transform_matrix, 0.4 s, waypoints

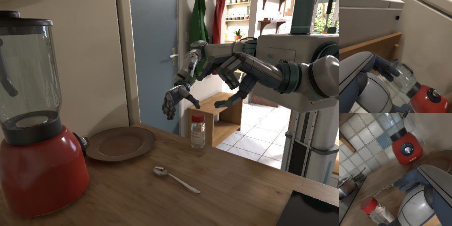R 484 1 98, -13 94 -31, 99 14 1, 76, tips 15 2 122, 21 92 122, 4 93 123, -12 94 119, -28 93 103. L 513 221 217, 81 -22 -54, -44 38 -82, 56, tips 15 -12 122, 24 -83 123, 6 -83 123, -9 -31 78, -19 -32 70. Camera 744 640 346, -29 -89 -36, -95 32 -3
right matrix: -0.056 0.990 -0.126 0.484 0.309 0.137 0.941 0.001 0.949 0.013 -0.314 0.098; gripper: 0.076; thumb: 0.015 0.002 0.122; index: 0.021 0.092 0.122; middle: 0.004 0.093 0.123; ring: -0.012 0.094 0.119; little: -0.028 0.093 0.103
left matrix: -0.382 -0.437 0.814 0.513 -0.900 0.376 -0.221 0.221 -0.209 -0.817 -0.537 0.217; gripper: 0.056; thumb: 0.015 -0.012 0.122; index: 0.024 -0.083 0.123; middle: 0.006 -0.083 0.123; ring: -0.009 -0.031 0.078; little: -0.019 -0.032 0.070

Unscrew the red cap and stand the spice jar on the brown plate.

right matrix: -0.030 0.995 -0.096 0.483 0.222 0.101 0.970 0.010 0.975 0.007 -0.224 0.088; index: 0.021 0.093 0.122; ring: -0.013 0.094 0.119; little: -0.028 0.094 0.103
left matrix: -0.456 -0.373 0.808 0.511 -0.857 0.428 -0.286 0.212 -0.239 -0.824 -0.515 0.216; ring: -0.009 -0.031 0.077; little: -0.018 -0.032 0.071
